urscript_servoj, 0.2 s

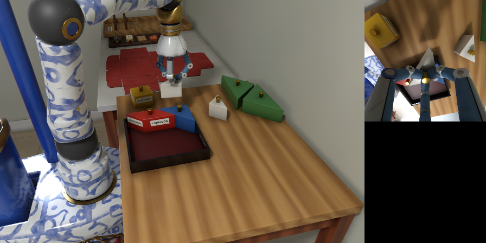R joints -99 -16 -60 106 -14 82 92, 357 138 994, 1 1 -100, 63 -77 0, 7, tips 0 -12 132, 11 6 132, -9 5 132. Torso joints 364. Base. Camera 208 -649 1384, 18 81 -56, 97 -23 -2
servoj([-1.7199, -0.2827, -1.0536, 1.8478, -0.2474, 1.4252, 1.6000])
rq_move(242)
set_thumb([0.000, -0.012, 0.132])
set_index([0.011, 0.006, 0.132])
set_middle([-0.009, 0.005, 0.132])
set_torso([0.364])
set_base([0.000, 0.000, 0.0000])

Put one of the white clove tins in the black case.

servoj([-1.5500, -0.3839, -0.8859, 1.9053, -0.2933, 1.4807, 1.8883])
rq_move(255)
set_thumb([0.000, 0.000, 0.123])
set_index([-0.007, -0.004, 0.117])
set_middle([0.009, -0.005, 0.116])
set_base([0.000, 0.000, 0.0001])
